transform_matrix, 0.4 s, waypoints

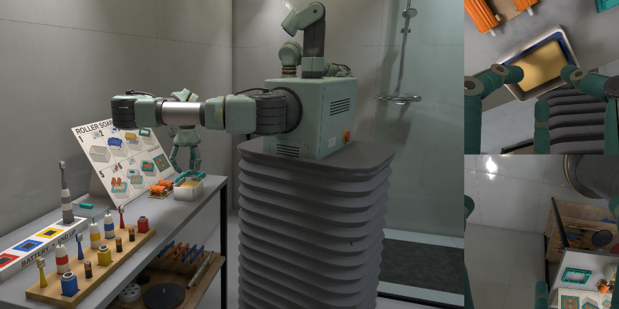R 289 -348 273, 0 0 -100, 0 100 0, 142, tips 0 -82 147, 71 41 147, -71 41 147. L 427 115 101, 0 0 -100, 41 -91 0, 45, tips 0 31 147, 26 -15 146, -26 -15 146. Base. Camera -430 970 475, 59 -77 -26, -79 -61 0
right matrix: -1.000 0.000 -0.002 0.289 0.000 1.000 0.000 -0.348 0.002 0.000 -1.000 0.273; gripper: 0.142; thumb: 0.000 -0.082 0.147; index: 0.071 0.041 0.147; middle: -0.071 0.041 0.147
left matrix: 0.911 0.413 0.003 0.427 0.413 -0.911 -0.002 0.115 0.002 0.004 -1.000 0.101; gripper: 0.045; thumb: 0.000 0.031 0.147; index: 0.026 -0.015 0.146; middle: -0.026 -0.015 0.146
base: 0.000 0.000 0.000

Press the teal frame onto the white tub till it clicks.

right matrix: -1.000 0.000 -0.002 0.289 0.000 1.000 -0.001 -0.349 0.002 -0.001 -1.000 0.273
left matrix: 0.939 0.345 -0.002 0.509 0.345 -0.939 -0.002 0.020 -0.002 0.001 -1.000 0.102; gripper: 0.113; thumb: 0.000 0.064 0.147; index: 0.056 -0.032 0.147; middle: -0.055 -0.033 0.147
